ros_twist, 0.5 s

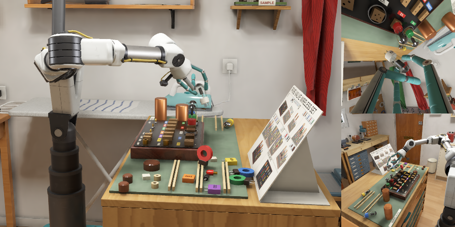R 580 -100 215, 43 65 -63, -19 74 64, 53, tips 0 53 155, 21 6 204, -22 7 204. Base. Camera 619 -1799 527, -9 97 -23, 100 9 1

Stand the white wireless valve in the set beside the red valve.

twist: {linear: {x: -0.040, y: -0.062, z: -0.099}, angular: {x: 0.44, y: 0.48, z: -0.43}}
gripper: {position: 0.038}
thumb: {thumb_x: 0.000, thumb_y: 0.000, thumb_z: 0.000}
index: {index_x: 0.000, index_y: 0.000, index_z: 0.000}
middle: {middle_x: 0.000, middle_y: 0.000, middle_z: 0.000}
cmd_vel: {linear: {x: 0.000, y: 0.000}, angular: {z: 0.000}}
